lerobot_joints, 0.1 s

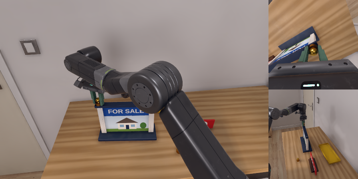R joints -46 56 32 0 92 73, 586 456 217, 0 0 -100, 44 90 0, 29. Torso joints 412. Camera -43 293 682, 84 -1 -54, -3 -100 -3
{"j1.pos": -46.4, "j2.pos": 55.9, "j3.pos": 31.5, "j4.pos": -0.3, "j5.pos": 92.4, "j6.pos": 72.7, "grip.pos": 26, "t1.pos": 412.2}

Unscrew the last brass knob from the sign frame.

{"j1.pos": -46.4, "j2.pos": 56.0, "j3.pos": 31.4, "j4.pos": -0.3, "j5.pos": 92.5, "j6.pos": 45.9, "grip.pos": 0, "t1.pos": 412.1}
